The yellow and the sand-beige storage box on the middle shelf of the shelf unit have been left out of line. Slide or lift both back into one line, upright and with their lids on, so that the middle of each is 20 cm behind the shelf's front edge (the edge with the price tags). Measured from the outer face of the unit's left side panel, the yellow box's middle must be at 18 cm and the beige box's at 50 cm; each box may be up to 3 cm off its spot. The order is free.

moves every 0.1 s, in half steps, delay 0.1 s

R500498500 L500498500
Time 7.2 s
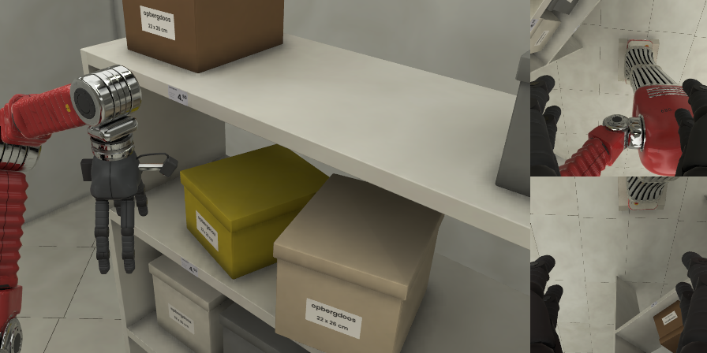C530 R457668313500600500496500600126t518426647i518574647m482574647r482426647e404627253 L449636434500600500504500400126t518574647i518426647m482426647r482574647e389616475

R497494500e488486508 L499494499
R497482500e466458523 L497482500e499484501
R497466500e453432535 L496466501e499470501
R497452500e452420542 L496452501e500458500
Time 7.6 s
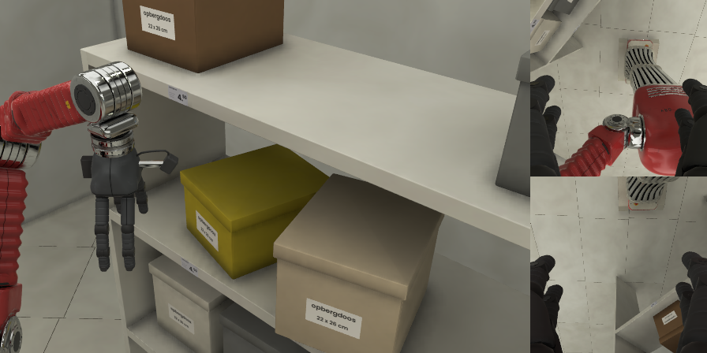C530 R457665313500600500496500600126t518426647i518574647m482574647r482426647e400623255 L449634434500600500504500400126t518574647i518426647m482426647r482574647e389615475

R499444501e459422544 L497444500e502454496
R500444500e467430535 L501446499e502454496
R500452500e481442523 L501454499e500456500
R500458500e491450511 L500458500e500458500
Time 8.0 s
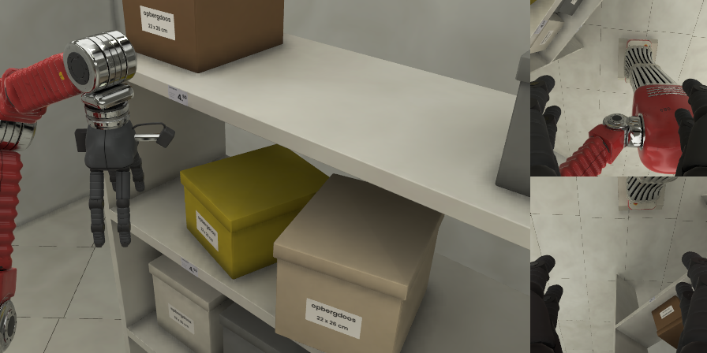C530 R457654313500600500496500600126t518426647i518574647m482574647r482426647e392607264 L448623434500600500504500400126t518574647i518426647m482426647r482574647e390606474

R500456500e496454504 L499454501e500458500
R500454500e499456501 L499454501e500458500
R499458499e500458500 L499458499e500460503
R499460499e500458497 L500460500e500458503
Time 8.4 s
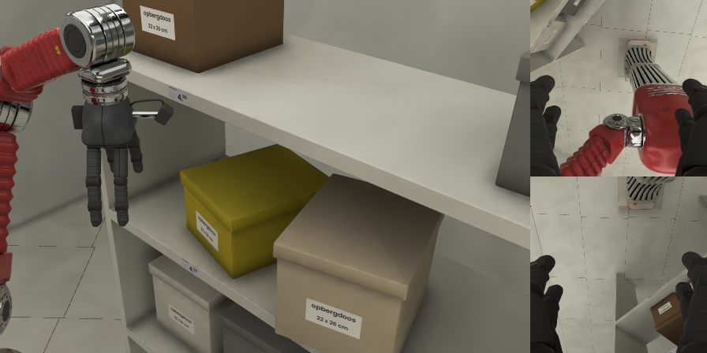C530 R457645313500600500496500600126t518426647i518574647m482574647r482426647e391597265 L448614434500600500504500400126t518574647i518426647m482426647r482574647e390597474

R500468500e502460496 L500468500e498460507
R499480501e502472496 L500480500e497474506
hold
hold
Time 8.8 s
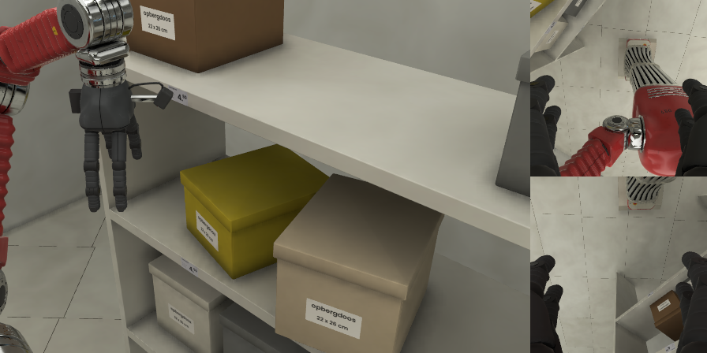C530 R457640313500600500496500600126t518426647i518574647m482574647r482426647e391589265 L449609434500600500504500400126t518574647i518426647m482426647r482574647e390589475

R500496500
hold
hold
L504498507503498494500
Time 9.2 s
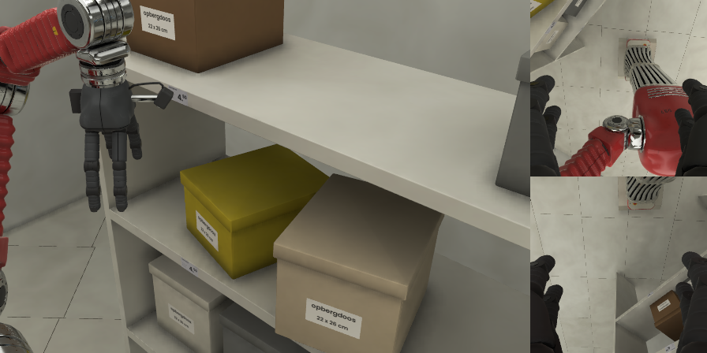C530 R457640313500600500496500600126t518426647i518574647m482574647r482426647e391589265 L449609434500600500504500400126t518574647i518426647m482426647r482574647e390589475

L513498520505496487500
L524502535507492478500
L531506545510490472500
L536512551511488468500
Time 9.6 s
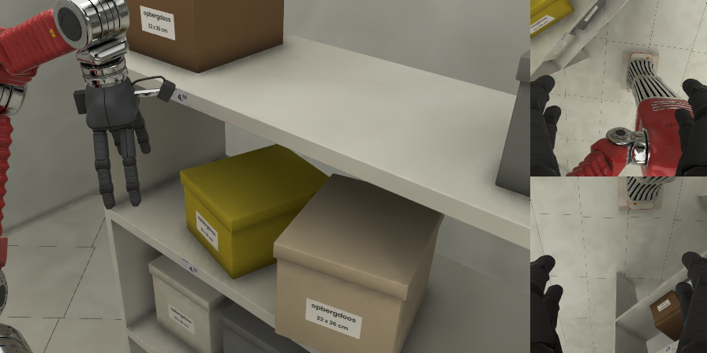C530 R457640313500600500496500600126t518426647i518574647m482574647r482426647e391589265 L453610439511599504509503400126t518574647i518426647m482426647r482574647e388590477

L539516551514488465500
L539520551514488465500
L539524551514488465500
L539528551511488465500
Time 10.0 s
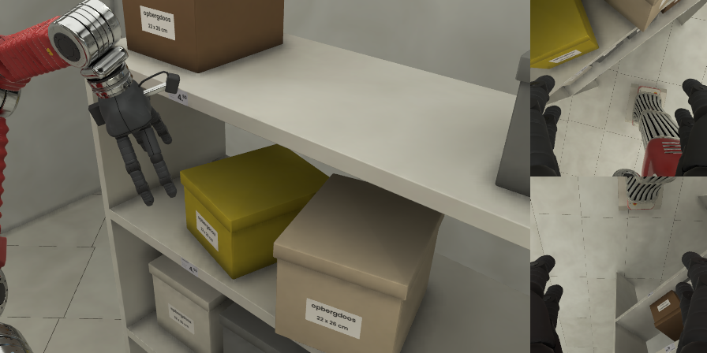C530 R457640313500600500496500600126t518426647i518574647m482574647r482426647e391589265 L462614450534593516519509402126t518574647i518426647m482426647r482574647e382594483

L539532551511488465500
L540536553513486467500
L540538553514486465500
L539538551514488465500e491540538
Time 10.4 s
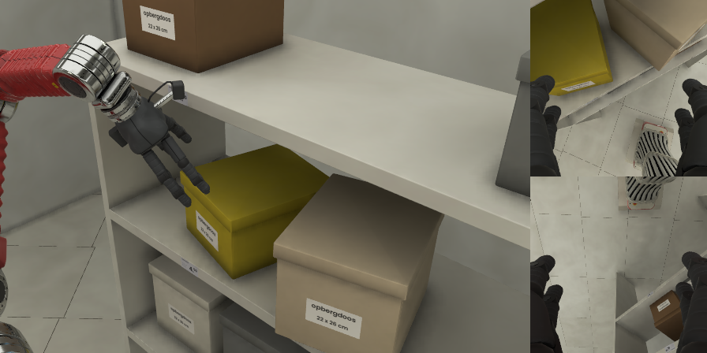C530 R457640313500600500496500600126t518426647i518574647m482574647r482426647e391589265 L471621462553580528531512406126t518574647i518426647m482426647r482574647e378600490

L539540551514488465500
L542542554513488467500
L543542553511488465500
L542540551511488465500
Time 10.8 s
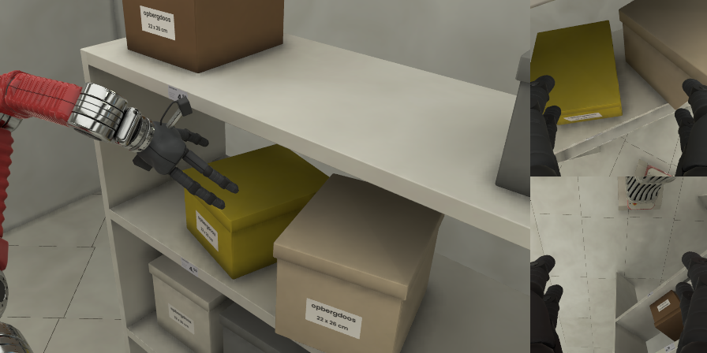C530 R457640313500600500496500600126t518426647i518574647m482574647r482426647e391589265 L480630473568562540542512410126t518574647i518426647m482426647r482574647e376608498

L540540550514488465500
L542540554514488468500
L546540559511490471500
L552538566506494480500
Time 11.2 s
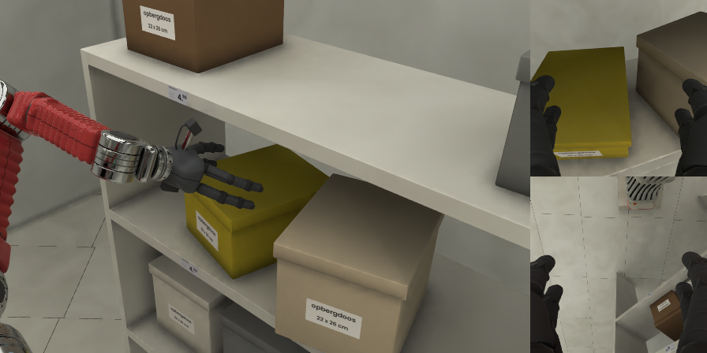C530 R457640313500600500496500600126t518426647i518574647m482574647r482426647e391589265 L490638485576540551552508415126t518574647i518426647m482426647r482574647e379615504

L559540573
L560532578
L558524575
L550512563
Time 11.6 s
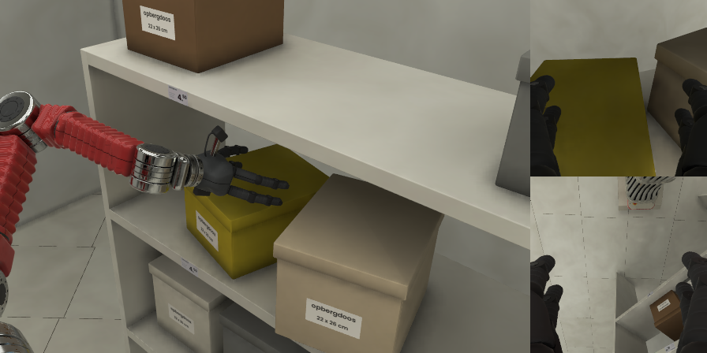C530 R457640313500600500496500600126t518426647i518574647m482574647r482426647e391589265 L502646500578535553554506416126t518574647i518426647m482426647r482574647e384623509

L538506547
L523500531
L509498513
hold
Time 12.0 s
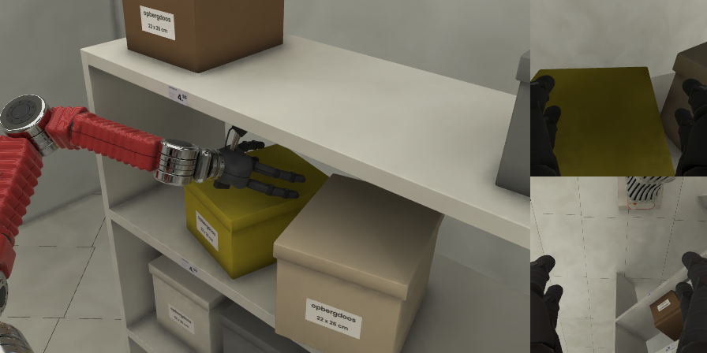C530 R457640313500600500496500600126t518426647i518574647m482574647r482426647e391589265 L510648509578535553554507416126t518574647i518426647m482426647r482574647e388625510

hold
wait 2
L497496500
L497494500
hold
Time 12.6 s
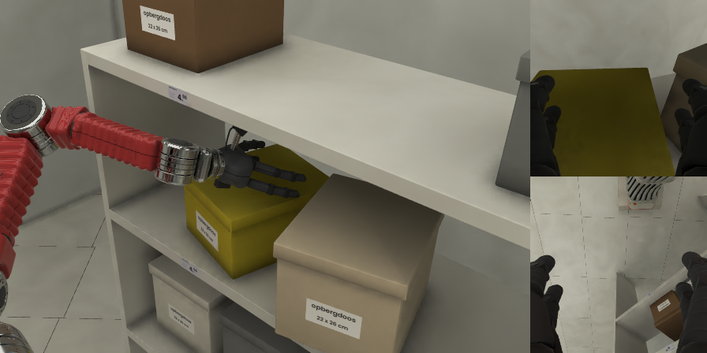C530 R457640313500600500496500600126t518426647i518574647m482574647r482426647e391589265 L510648509578534553554507416126t518574647i518426647m482426647r482574647e388625510

hold
hold
L499524499506500503500
L497548500511502506500
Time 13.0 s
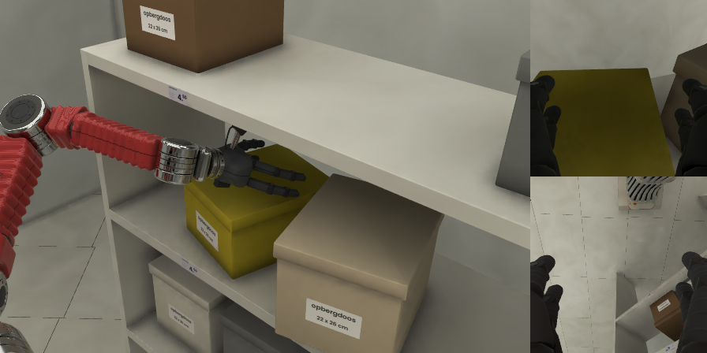C530 R457640313500600500496500600126t518426647i518574647m482574647r482426647e391589265 L510648509578534553554507416126t518574647i518426647m482426647r482574647e388625510

L499552501508502506500
L497540503504500504500
L490522512501498501500
L482516528501494501500
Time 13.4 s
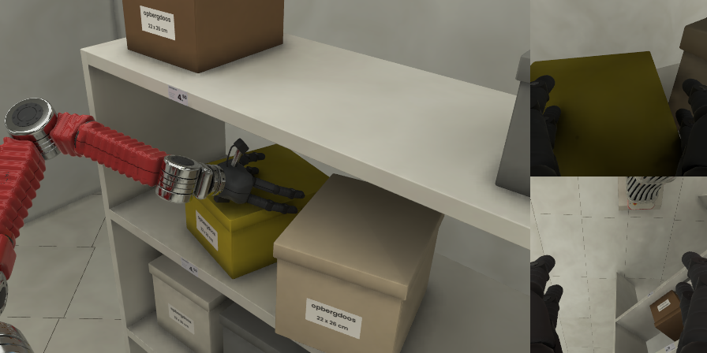C530 R457640313500600500496500600126t518426647i518574647m482574647r482426647e391589265 L509656509577534554553513416126t518574647i518426647m482426646r482575646e389627511

L471514545501490501500
L463514561501488501500r500496502
L459514570501486501500
L454514577501482501500m500498499r500494503
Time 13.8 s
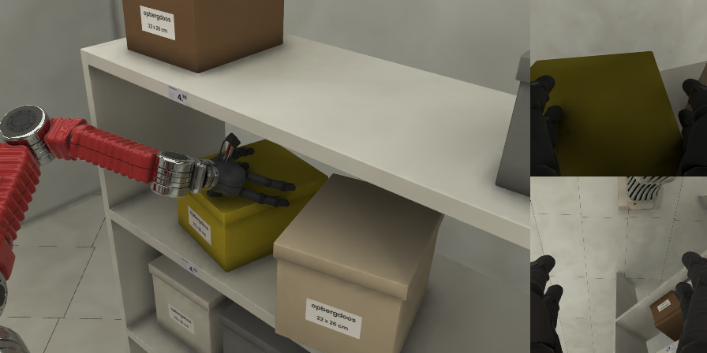C530 R457640312500600500496500600126t518426647i518574647m482574647r482426647e391589265 L503656518574534559558513420126t518574647i518426647m482427647r482578645e385632513

L454516580501482501500r500493503
L453516581501482501500r500492503
L453514581501480501500r500492503
L454514580501480501500r500493503
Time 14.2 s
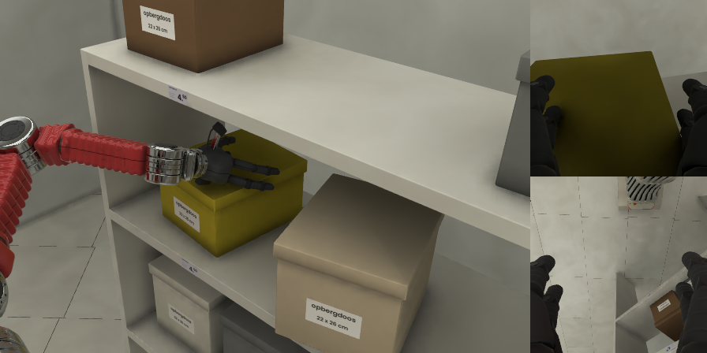C530 R457640312500600500496500600126t518426647i518574647m482574647r482426647e391589265 L494656532566534567567513427126t518574647i518426647m482426647r482576646e377640516

L460514569501484501500m500498500r500494503
L465514559501486501500r500494503
L472514550501488501500
L478514542501492501500r500494503
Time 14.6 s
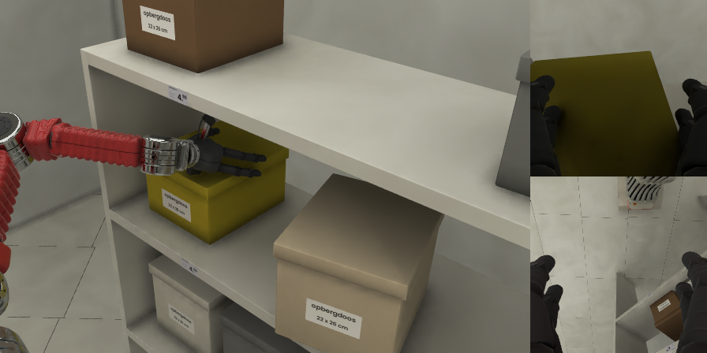C530 R457640312500600500496500600126t518426647i518574647m482574647r482426647e391589265 L486656544559534573574513434126t518574647i518426647m482425647r482574646e371637514

L487514528
L495514515501496501500m500500499
hold
Lm500501499r500493502
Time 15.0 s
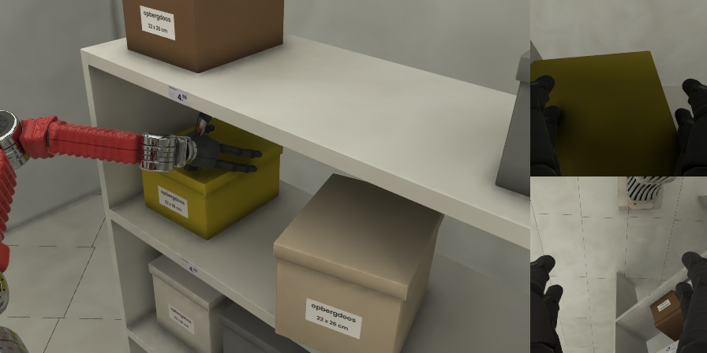C530 R457640312500600500496500600126t518426647i518574647m482574647r482426647e391589265 L484656548557534575576513436126t518574647i518426647m482425646r482575647e369636514

Lm500501500
L498504507
L498488507m500501501
L498464504499496496500r500496502
L502442496495498488500m500501501r500498501
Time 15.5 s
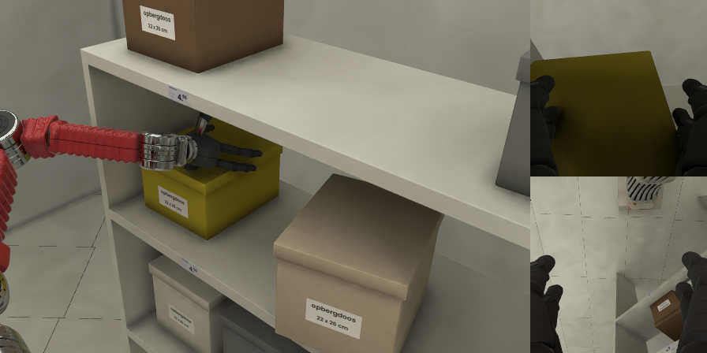C530 R457640313500600500496500600126t518426647i518574647m482574647r482426647e391589265 L484656548556535575576513436126t518574647i518426647m482425646r482571647e369636514

L520450468495510488500r500503499
L545466442498526489500r500505498
L560478429500534489500
L564474428503538489500r500503499e521516508
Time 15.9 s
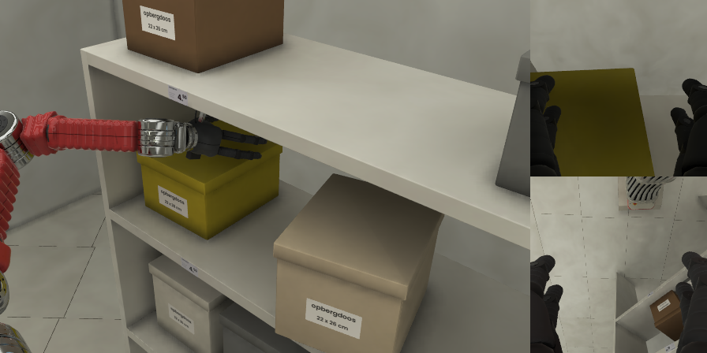C530 R457640313500600500496500600126t518426647i518574647m482574647r482426647e391589265 L489646542564533569572505431126t518574647i518426647m482426647r482571648e371637514

L564468425502538490500e525512507
L564462419502540490500e528506504
L564466422502540490500e528500501
L566468424502540487500e530490497
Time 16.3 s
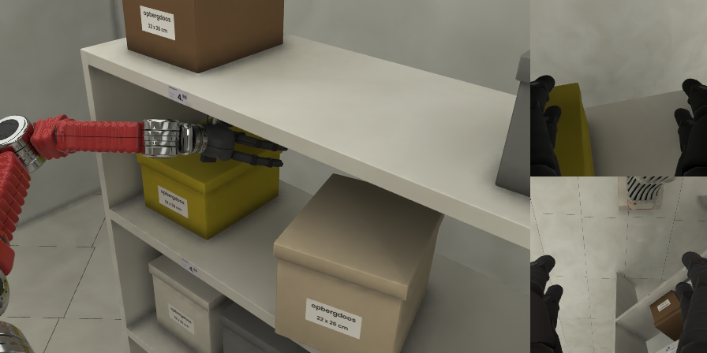C530 R457640313500600500496500600126t518426647i518574647m482574647r482426647e391589265 L503641526583527550551502414126t518574647i518426647m482426647r482574647e376639516

L567478425500536489500
L568484421500532492500
L567490419500520494500e555442474
L570494414e571430462
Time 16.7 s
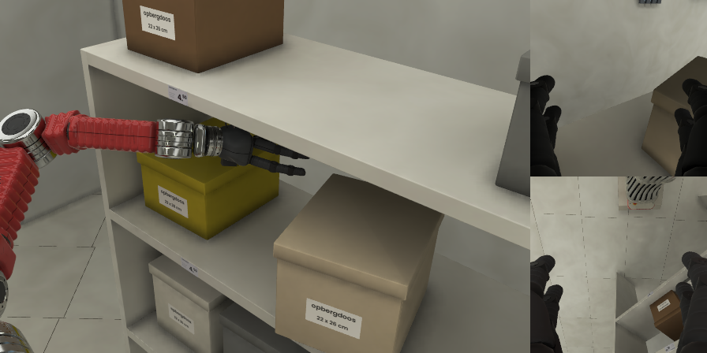C530 R457640313500600500496500600126t518426647i518574647m482574647r482426647e391589265 L518636509594520527528500404126t518574647i518426647m482426647r482574647e384634514

L575496410501502499500
L576500408
L573498414
L573498414
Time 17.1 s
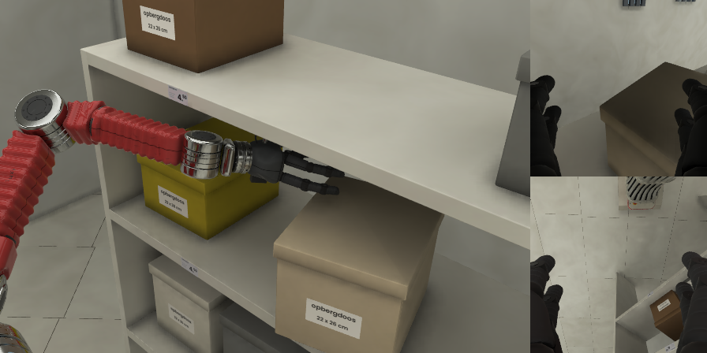C530 R457640313500600500496500600126t518426647i518574647m482574647r482426647e391589265 L533635491595519524525500403126t518574647i518426647m482426647r482574647e400620504

L572496412
L570498411e585484441
L572496412e588508451
L572498415e588526457
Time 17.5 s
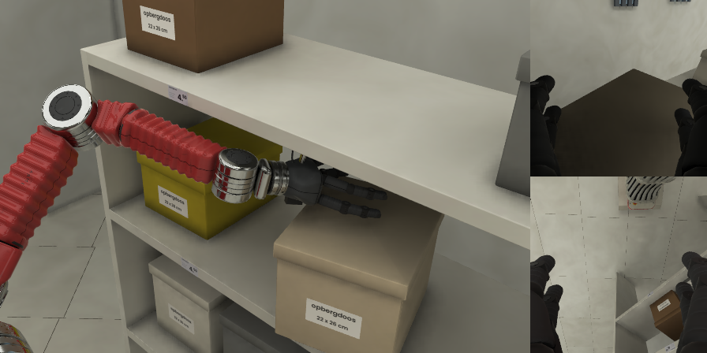C530 R457640313500600500496500600126t518426647i518574647m482574647r482426647e391589265 L549635472595519524524500403126t518574647i518426647m482426647r482574647e419613491

L567498422e581530455
L560498429e570526452
L548496440e554516456
L533496453e542520469
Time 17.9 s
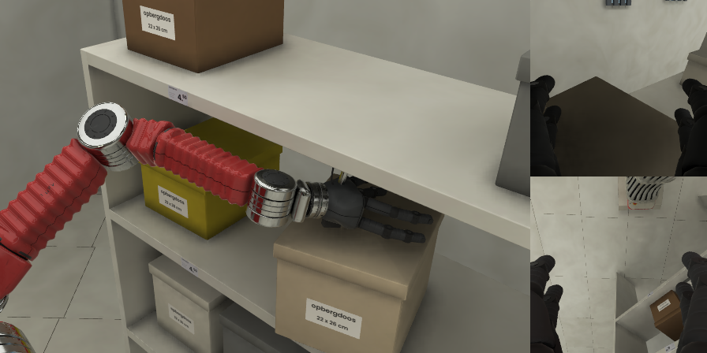C530 R457640313500600500496500600126t518426647i518574647m482574647r482426647e391589265 L564636455595520524525500403126t518574647i518426647m482426647r482574647e436618481

L517496477e523518487
hold
L499494501
hold
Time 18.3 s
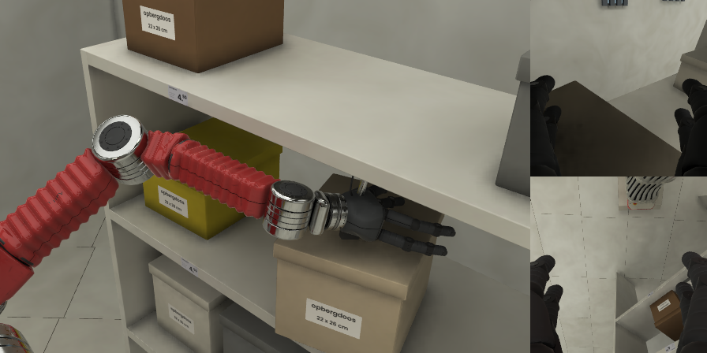C530 R457640313500600500496500600126t518426647i518574647m482574647r482426647e391589265 L569636449595519524524500403126t518574647i518426647m482426647r482574647e442621477

hold
hold
L496514501502502509500
L494530503505502517500e503504503
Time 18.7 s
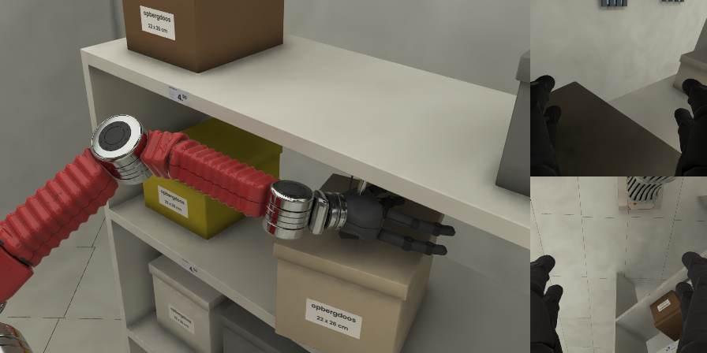C530 R457640313500600500496500600126t518426647i518574647m482574647r482426647e391589265 L569635449595519524524500403126t518574647i518426647m482426647r482574647e442620477

L494532500504502516500
L497524503
L492516512500502503500
L486514529501506501500
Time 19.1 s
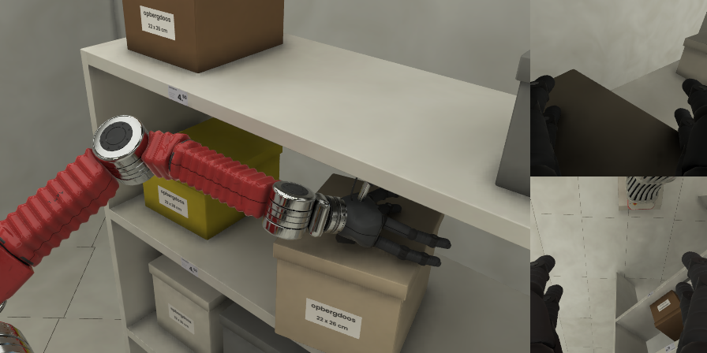C530 R457640313500600500496500600126t518426647i518574647m482574647r482426647e391589265 L568641449594527523523504403126t518574647i518426647m482426647r482574647e442621477

L480514549501508501500
L473514565500510503500
L468514578500512503500m500497499
L467514582501514501500r500496502e446528568
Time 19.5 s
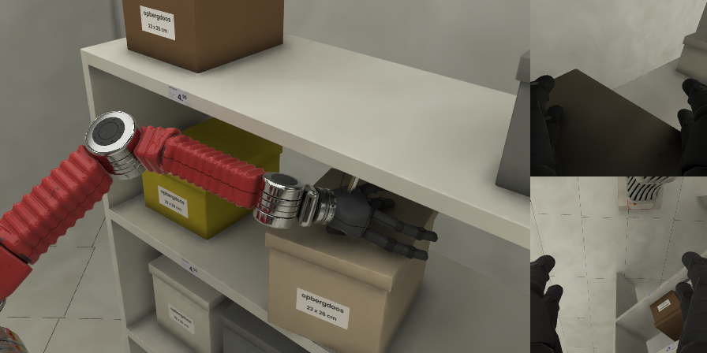C530 R457640312500600500496500600126t518426647i518574647m482574647r482426647e391589265 L564641456595527518518504402126t518574647i518426647m482428648r482577645e436622485

L467514585501514501500m500496498r500495502
L465514589501514501500
L465514586501514501500m500496498r500494502
L465514583501514501500m500496498r500494502
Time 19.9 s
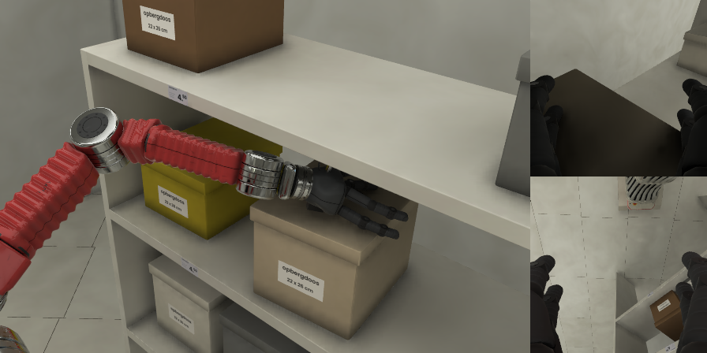C530 R457640312500600500496500600126t518426647i518574647m482574647r482426647e391589265 L557641471596527509508505400126t518574647i518426647m482428647r482576646e425626497

L470514574501512501500m500496498
L476514566501510501500
L481514553501508501500m500496499r500496502
L485514543501506501500
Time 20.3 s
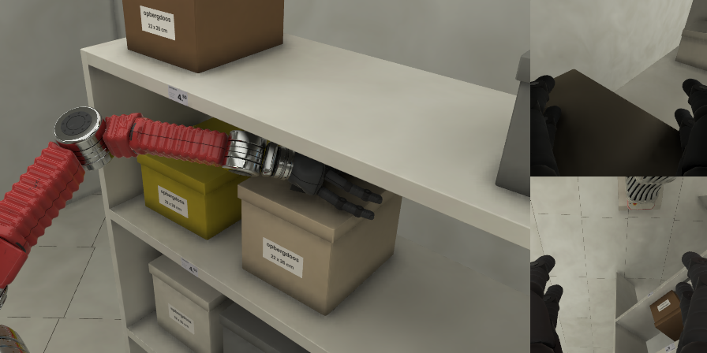C530 R457640312500600500496500600126t518426647i518574647m482574647r482426647e391589265 L551641484596527500499504400126t518574647i518426647m482426646r482574646e415629504

L492514529
hold
hold
hold
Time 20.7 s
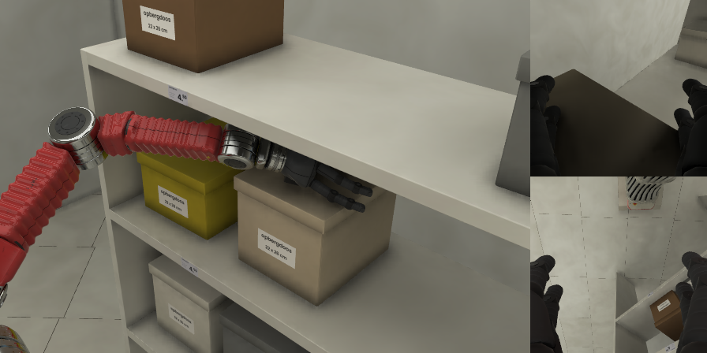C530 R457640312500600500496500600126t518426647i518574647m482574647r482426647e391589265 L549641488596527498496504400126t518574647i518426647m482426647r482573647e412630506

L501502510r500497501e500506503
L500490508m500498499
L500480506496498493500
L494470497492498486500
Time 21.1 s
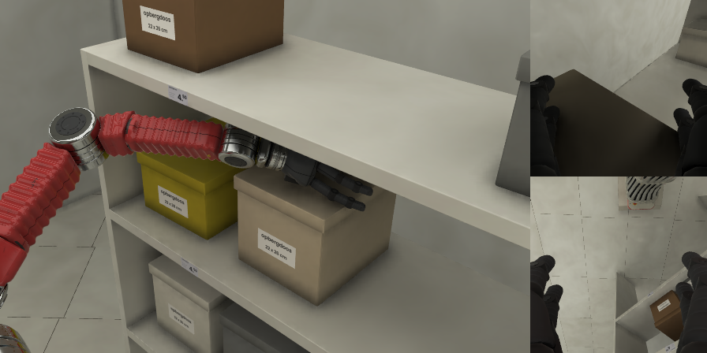C530 R457640313500600500496500600126t518426647i518574647m482574647r482426647e391589265 L549640489596528498497504400126t518574647i518426647m482424646r482572647e412630506

L470476470492500486500m500502501r500502500
L444484445r500503499
L428490428499500496500
L424494420
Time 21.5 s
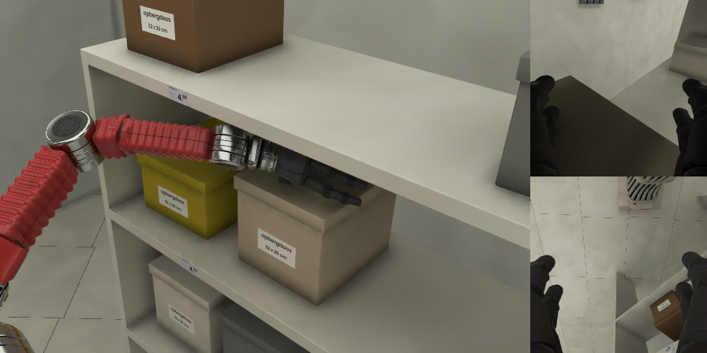C530 R457640313500600500496500600126t518426647i518574647m482574647r482426647e391589265 L544636484598520498498500400126t518574647i518426647m482425646r482573647e408634509

L424498418
L423498416
L421498417
L421498417e490500501
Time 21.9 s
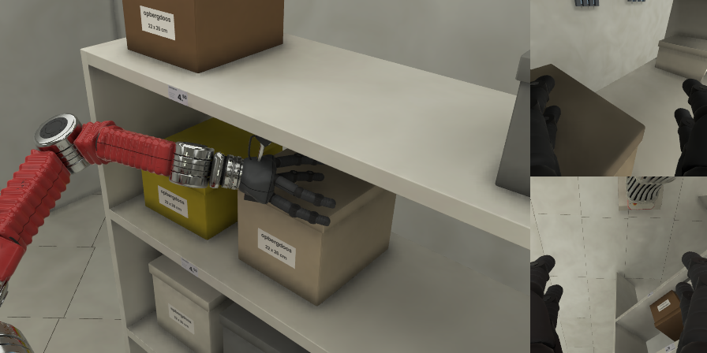C530 R457640313500600500496500600126t518426647i518574647m482574647r482426647e391589265 L528636467598519498498500400126t518574647i518426647m482426647r482574647e402636512

L423498419e496494498
L426500419e499482493
L427498420e502472487
L432498426e506470486
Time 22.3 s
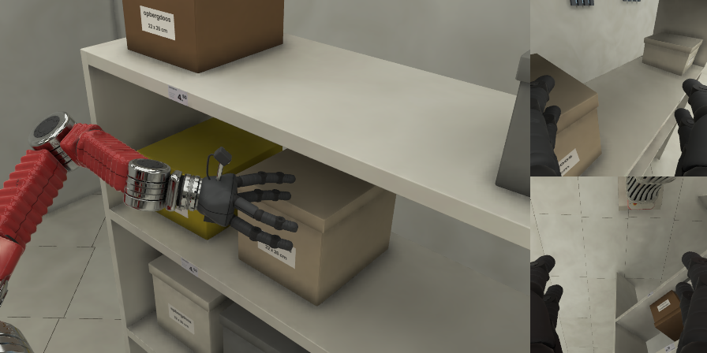C530 R457640313500600500496500600126t518426647i518574647m482574647r482426647e391589265 L511636449598519498498500400126t518574647i518426647m482426647r482574647e400635512

L440496438
L457498453
L477500475
hold
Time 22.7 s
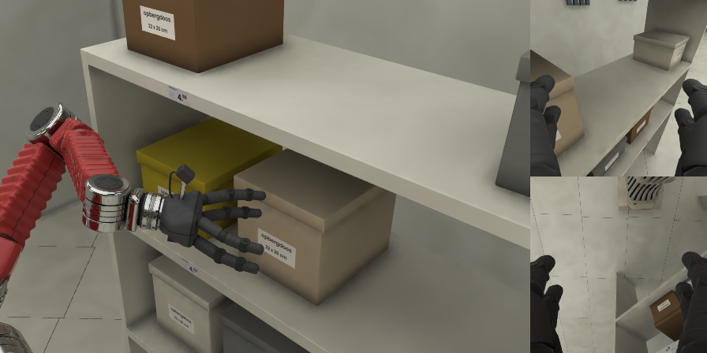C530 R457640313500600500496500600126t518426647i518574647m482574647r482426647e391589265 L499636436598519498498500400126t518574647i518426647m482426647r482574647e401628509

hold
hold
hold
hold
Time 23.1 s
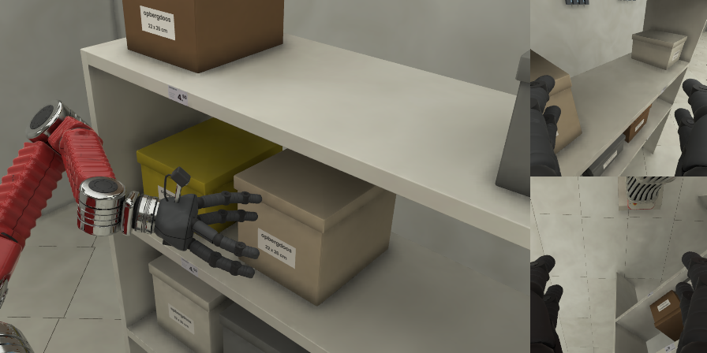C530 R457640313500600500496500600126t518426647i518574647m482574647r482426647e391589265 L498636435598519498498500400126t518574647i518426647m482426647r482574647e401628509

hold
hold
hold
hold
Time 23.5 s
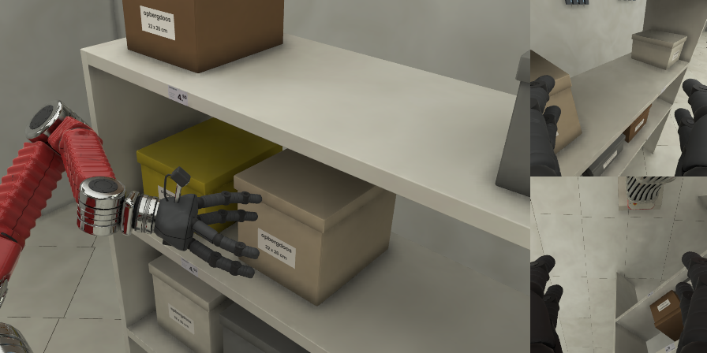C530 R457640313500600500496500600126t518426647i518574647m482574647r482426647e391589265 L498636435598519498498500400126t518574647i518426647m482426647r482574647e401628509

hold
hold
hold
hold
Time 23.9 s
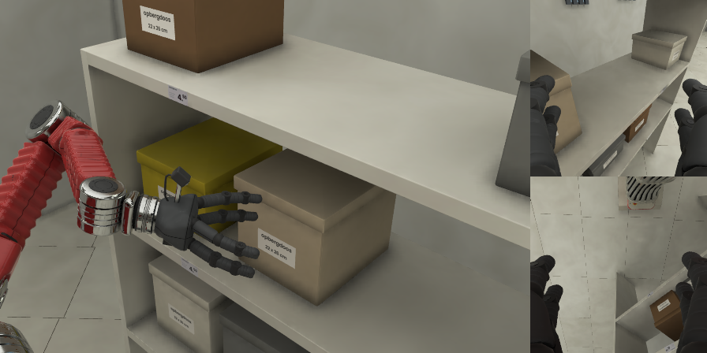C530 R457640313500600500496500600126t518426647i518574647m482574647r482426647e391589265 L498636435598519498498500400126t518574647i518426647m482426647r482574647e401628509

done
